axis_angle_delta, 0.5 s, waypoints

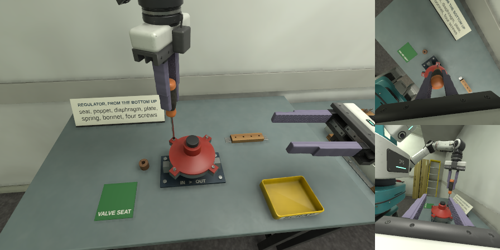R 374 -201 240, 0 100 0, 100 0 0, 71. L 467 42 248, 0 0 -100, 92 -40 0, 29. Base. Head 0 46. Camera 150 0 489, 70 0 -72, 0 -100 0

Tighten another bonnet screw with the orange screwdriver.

right position: 0.0 0.0 0.0; rotation: 0.75 0.19 0.64 0.1
left position: 0.2 0.2 -0.3; rotation: 0.00 0.00 -1.00 66.2; gripper: 0.0
base: 0.0 0.0 0.0
head: -0.1 0.0
